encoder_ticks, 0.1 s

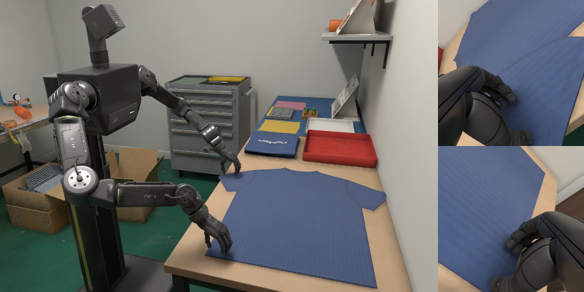R joints 35 41 -53 83 28 -51 42, 581 -250 826, 0 0 -100, 100 0 0, 40, tips 12 13 105, 18 65 105, 4 66 106, -10 66 102, -23 68 91. L joints 18 54 -48 107 20 -54 54, 474 261 826, 0 0 -100, -100 0 0, 40, tips 13 -13 105, 17 -65 105, 4 -66 105, -10 -66 102, -23 -68 92. Torso joints 797. Base. Camera 855 -1033 1496, -29 88 -37, 95 31 -2
2449,2510,1448,2993,2365,1463,2526,40,12,13,105,18,65,105,4,66,106,-10,66,102,-23,68,91,2253,2665,1502,3269,2272,1435,2662,40,13,-13,105,17,-65,105,4,-66,105,-10,-66,102,-23,-68,92,797,0,0,2048

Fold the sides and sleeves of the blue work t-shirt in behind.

2446,2505,1446,2980,2362,1473,2524,40,12,13,105,17,66,105,4,66,106,-10,66,102,-23,68,91,2251,2657,1500,3258,2266,1442,2662,40,13,-13,105,17,-65,105,4,-66,105,-10,-66,102,-23,-69,92,797,0,0,2048
